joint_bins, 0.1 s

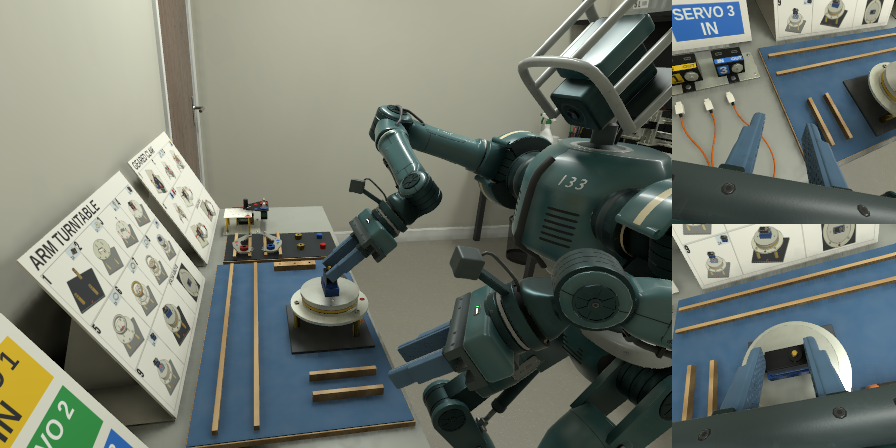R joints 108 16 -105 108 -126 79 101, 523 -3 136, 74 0 -67, -1 -100 -1, 39. L joints 74 85 -65 119 -90 49 4, 490 310 170, 66 -39 -64, -51 -86 0, 38. Torso joints 285. Base. Camera 650 693 495, -17 -92 -36, -98 17 3

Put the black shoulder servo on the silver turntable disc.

128 128 128 128 128 128 128 1 128 128 128 128 128 128 128 89 128 128 128 128
